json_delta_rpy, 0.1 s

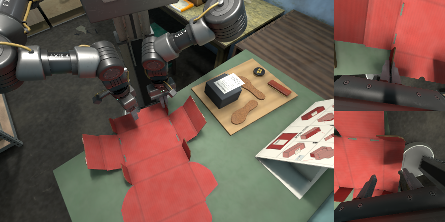R 393 -141 106, 2 3 -100, -95 -32 -3, 72. L 377 10 50, 14 1 -99, 4 -100 -1, 2. Base. Camera 832 -104 727, -52 14 -84, 34 94 -5

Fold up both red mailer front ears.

{"right": {"position": {"x": 0.1, "y": 5.1, "z": -2.5}, "rotation": {"roll": -0.4, "pitch": 0.3, "yaw": -5.6}}, "left": {"position": {"x": 5.5, "y": 0.0, "z": 3.1}, "rotation": {"roll": -0.3, "pitch": 5.1, "yaw": -0.3}, "grip": 0.00}}
